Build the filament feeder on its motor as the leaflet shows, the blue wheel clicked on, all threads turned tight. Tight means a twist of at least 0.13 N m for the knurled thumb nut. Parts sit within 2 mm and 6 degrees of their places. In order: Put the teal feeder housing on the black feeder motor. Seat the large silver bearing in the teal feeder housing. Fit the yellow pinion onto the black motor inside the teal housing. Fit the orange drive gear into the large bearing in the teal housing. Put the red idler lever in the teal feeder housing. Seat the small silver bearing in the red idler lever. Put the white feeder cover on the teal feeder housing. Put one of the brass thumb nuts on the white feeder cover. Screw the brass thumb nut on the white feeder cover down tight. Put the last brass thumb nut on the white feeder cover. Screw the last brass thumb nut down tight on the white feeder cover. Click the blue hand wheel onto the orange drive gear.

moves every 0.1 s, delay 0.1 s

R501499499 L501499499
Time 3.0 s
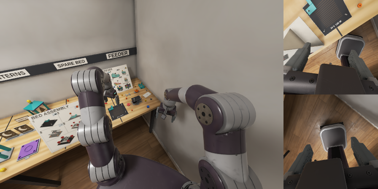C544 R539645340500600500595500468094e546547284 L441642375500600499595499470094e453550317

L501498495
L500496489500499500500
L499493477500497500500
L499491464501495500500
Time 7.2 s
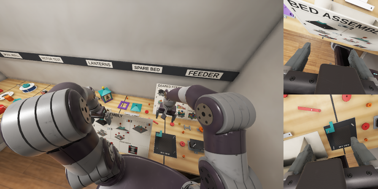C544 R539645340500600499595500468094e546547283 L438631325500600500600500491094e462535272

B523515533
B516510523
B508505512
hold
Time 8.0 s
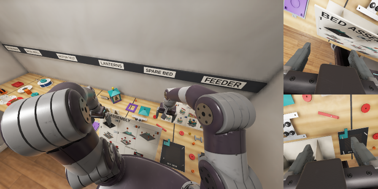C544 R539645341500600500595500468094e546547285 L438630326500600501600500491094e462535273

R507501498500503500460
R516503495500506500460
R528506492500511500460
R540510489500516500500
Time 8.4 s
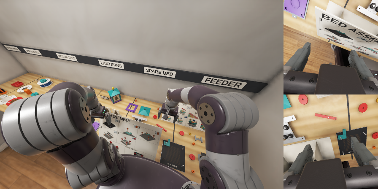C544 R546647339499600499591500459094e549547284 L438631326500600500600500491094e462535273

R548512488500519500500
R551512487500520499500
R552513486500520499460
R552513487500521499468
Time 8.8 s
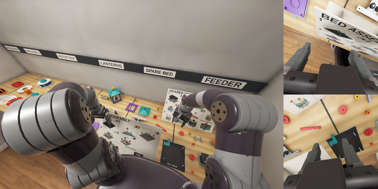C544 R567652333498600500575501434046e559547283 L438631326500600500600500491094e462535273

R552513487500521498500
R552513487500521498500
R553513487500521499500
R553513488500521499500
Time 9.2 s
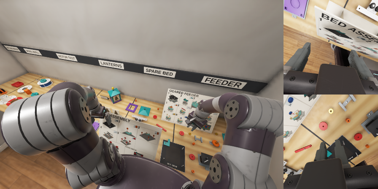C544 R590658328499600500550501413022e570550284 L438630326500600500600500491094e462535273

R552514487500521499500
R552514488500521499500
R552513488500521498500
R552513488500521498500
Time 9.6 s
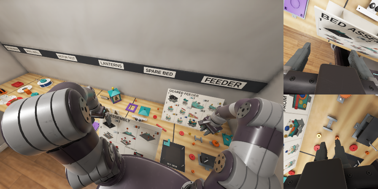C544 R613665322499600500519500402022e584556285 L438630326500600500600500491094e462535273

R552514488500521499500
R552515489500521499500
R552514489500521499500
R551514489500521499500
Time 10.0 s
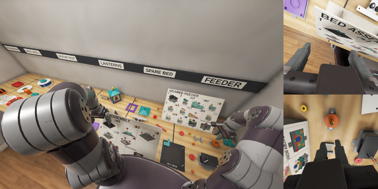C544 R636672317499600500487500401022e598566284 L438630326500600501600500491094e461535273

R548514490500520498500
R543512491500518498500
R531508493500513499500
R519504496500508499500
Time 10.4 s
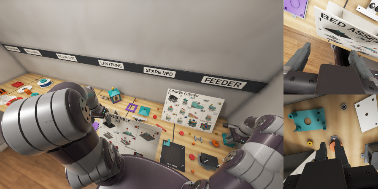C544 R654677313499600500462500408022e608577282 L437630326500600501600500491094e461535273

R509502498
hold
hold
hold
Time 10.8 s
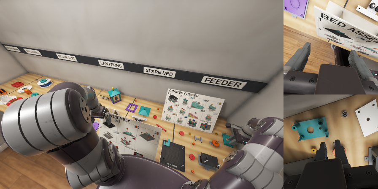C544 R656678313500600500459500409022e610578282 L438630326500600500600500491094e461535273

hold
hold
R499498499
R498497499
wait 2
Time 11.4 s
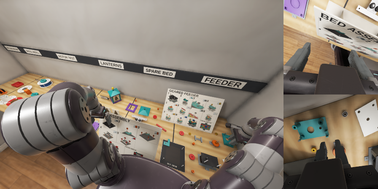C544 R656678313500600500459500409022e610578282 L438630326500600500600500491094e461535273

hold
R501505501
R503511502
R505518504500501499500
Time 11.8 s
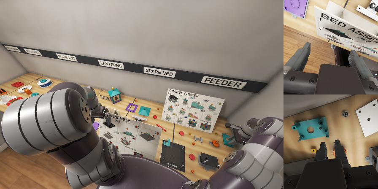C544 R657680313500600500459500409022e611580283 L438630326500600500600500491094e461535273

R506523504
R503520502
R500512500
R499505499
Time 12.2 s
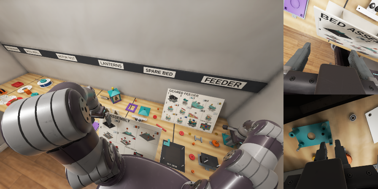C544 R658689314500600500458500409022e613587285 L437630326500600500600500491094e461535273

hold
hold
hold
R499503500
R500508500
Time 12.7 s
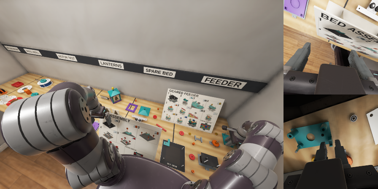C544 R659690314501600500458500409022e613588285 L438630326500600500600500491094e461535273

R500510499
R499509499
R499504499
hold
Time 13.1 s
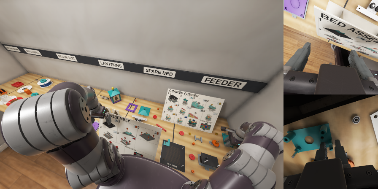C544 R659694314500600500458500409022e614591285 L438630326500600500600500491094e461535273

R499499499
hold
R499499500500500500478
hold
hold
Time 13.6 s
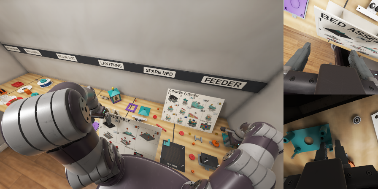C544 R659694314500600500458500409009e614591285 L438630326500600500600500491094e461535273

hold
hold
hold
R499492499
R499484499
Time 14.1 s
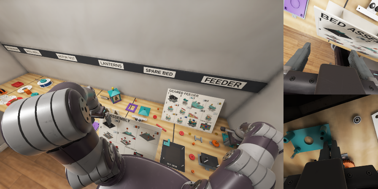C544 R659693314500600500458500409007e614590285 L438630326500600500600500491094e461535273

R495474499500501500500
R489466499500504500500
R476463499500508500500
R464464499500513500500
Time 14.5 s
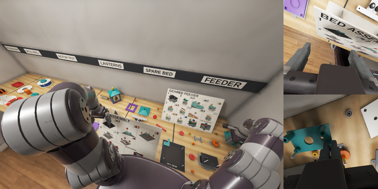C544 R653680314501600500452501412007e608578284 L437630326500600500600500491094e461535273

R457467498500516501500
R453472497500518501500
R453476495500521501500
R454479492500525501500
